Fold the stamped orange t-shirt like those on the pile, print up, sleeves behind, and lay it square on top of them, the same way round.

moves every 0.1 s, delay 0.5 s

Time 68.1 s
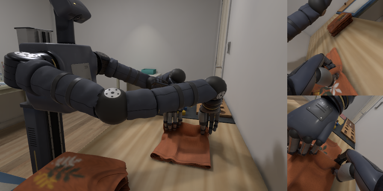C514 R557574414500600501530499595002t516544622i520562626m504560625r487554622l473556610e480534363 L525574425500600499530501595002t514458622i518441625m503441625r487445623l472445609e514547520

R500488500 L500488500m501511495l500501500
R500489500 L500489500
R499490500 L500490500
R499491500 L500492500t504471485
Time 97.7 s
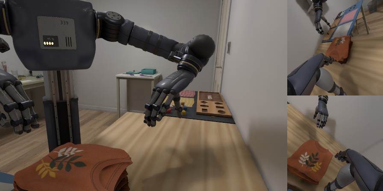C514 R432536337513599496594486470092t515493624i521601625m504600625r488601622l473597606e322494344 L518545371497600496583505555096t515511623i521397625m504395626r487394622l473400604e541502462

L512501499
L504500500500499500500
hold
hold
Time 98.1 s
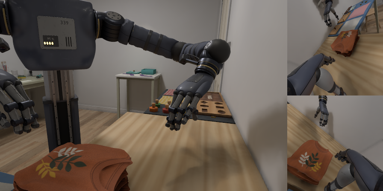C514 R432536337513599496594486470092t515493624i521601625m504600625r488601622l473597606e322494344 L529547370494600495574508566096t515512623i521398625m504395626r488393622l472396602e542501464

hold
L499500500
L498499500
hold
